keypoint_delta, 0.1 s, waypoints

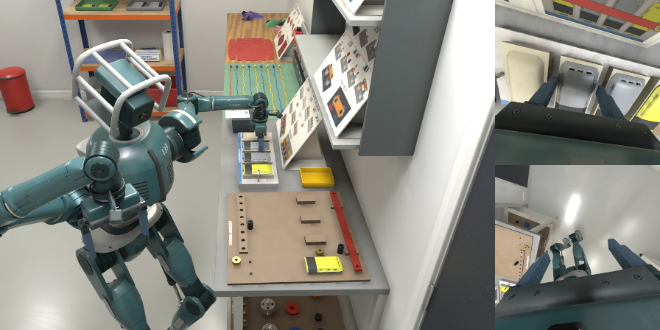R -277 692 723, 0 100 0, -80 0 -60, 110. L 66 1034 1688, 3 100 0, 3 0 -100, 74. Base. Camera 1094, 1 56 83, 100 -1 0

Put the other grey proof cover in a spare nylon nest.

R500500501501500500502501499 L500501501500500495500501504 B501500500
